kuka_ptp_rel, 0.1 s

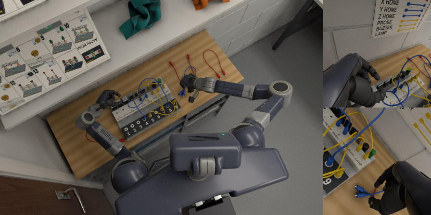R joints 56 77 -115 100 50 -35 32, 489 -170 108, 2 -3 -100, 85 53 0, 12, tips 15 28 124, 15 65 125, 6 44 74, -10 40 66, -21 39 59. L joints 5 21 25 96 45 -94 -3, 502 192 200, -2 -72 -70, -100 2 0, 12, tips 15 -28 124, 15 -66 125, 6 -43 74, -10 -40 66, -21 -39 59. Torso joints 639. Base. Camera -8 133 1444, 31 -10 -95, -30 -96 1

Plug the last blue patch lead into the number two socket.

R: PTP_REL {A1 -0.96, A2 1.25, A3 -1.86, A4 -0.91, A5 1.29, A6 2.88, A7 -3.52}
R: GRIP(11.9)
L: GRIP(11.9)
